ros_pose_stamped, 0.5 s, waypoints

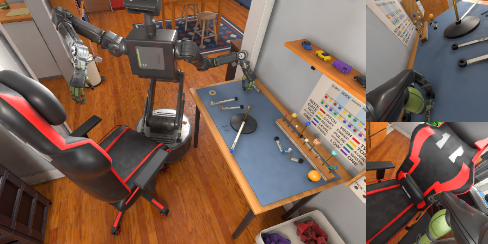R 380 -290 910, 0 0 -100, 100 0 0, 96, tips 15 -12 123, 21 106 124, 4 106 125, -13 107 122, -28 104 102. L -38 626 727, 5 -4 -100, -70 -72 -1, 19, tips 15 -28 125, 24 -62 126, 7 -62 126, -10 -40 66, -21 -39 60. Base. Camera 1136 338 1604, -67 -9 -74, -13 99 -1
right_pose: {position: {x: 0.3796, y: -0.2899, z: 0.9096}, orientation: {x: 0.707, y: 0.707, z: 0.002, w: 0.000}}
right_gripper: {position: 0.0960}
right_thumb: {thumb_x: 0.0149, thumb_y: -0.0121, thumb_z: 0.1231}
right_index: {index_x: 0.0211, index_y: 0.1057, index_z: 0.1242}
right_middle: {middle_x: 0.0039, middle_y: 0.1063, middle_z: 0.1253}
right_ring: {ring_x: -0.0125, ring_y: 0.1067, ring_z: 0.1216}
right_little: {little_x: -0.0281, little_y: 0.1044, little_z: 0.1022}
left_pose: {position: {x: -0.0380, y: 0.6258, z: 0.7270}, orientation: {x: 0.926, y: -0.377, z: 0.030, w: 0.008}}
left_gripper: {position: 0.0189}
left_thumb: {thumb_x: 0.0153, thumb_y: -0.0277, thumb_z: 0.1248}
left_index: {index_x: 0.0240, index_y: -0.0617, index_z: 0.1257}
left_middle: {middle_x: 0.0068, middle_y: -0.0616, middle_z: 0.1263}
left_ring: {ring_x: -0.0097, ring_y: -0.0400, ring_z: 0.0664}
left_little: {little_x: -0.0208, little_y: -0.0388, little_z: 0.0597}
base: {forward: 0.0000, left: 0.0000, turn_left: 0.000}

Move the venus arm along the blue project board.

right_pose: {position: {x: 0.3795, y: -0.2899, z: 0.9096}, orientation: {x: 0.707, y: 0.707, z: 0.001, w: 0.001}}
right_thumb: {thumb_x: 0.0149, thumb_y: -0.0120, thumb_z: 0.1231}
left_pose: {position: {x: -0.0382, y: 0.6253, z: 0.7541}, orientation: {x: 0.926, y: -0.377, z: 0.030, w: 0.008}}
left_gripper: {position: 0.0012}
left_thumb: {thumb_x: 0.0170, thumb_y: -0.0488, thumb_z: 0.1186}
left_index: {index_x: 0.0228, index_y: -0.0527, index_z: 0.1226}
left_middle: {middle_x: 0.0060, middle_y: -0.0513, middle_z: 0.1213}
left_ring: {ring_x: -0.0097, ring_y: -0.0399, ring_z: 0.0609}
left_little: {little_x: -0.0201, little_y: -0.0399, little_z: 0.0544}
